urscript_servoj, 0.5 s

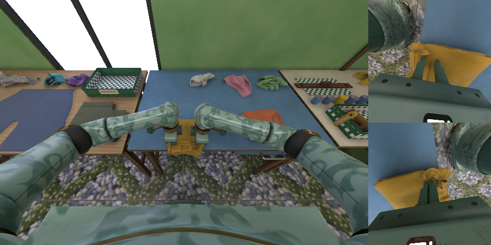R joints 56 24 -76 100 86 -104 13, 419 -64 820, 4 8 -100, -100 1 -4, 2. L joints 59 20 -79 95 90 -106 15, 422 50 818, 0 -5 -100, 100 0 0, 24. Torso joints 343. Base. Head 0 54. Camera 137 0 1369, 58 0 -81, 0 -100 0
servoj([0.9860, 0.4271, -1.3290, 1.7441, 1.5048, -1.8228, 0.2353]) # right
rq_move(249) # right
servoj([1.0334, 0.3568, -1.3730, 1.6573, 1.5633, -1.8464, 0.2548]) # left
rq_move(199) # left
set_torso([0.343])
set_base([0.000, 0.000, 0.0000])
set_head([0.0008, 0.9489])

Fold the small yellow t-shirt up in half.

rq_move(255) # right
servoj([1.0147, 0.3478, -1.3772, 1.6279, 1.5357, -1.8243, 0.2290]) # left
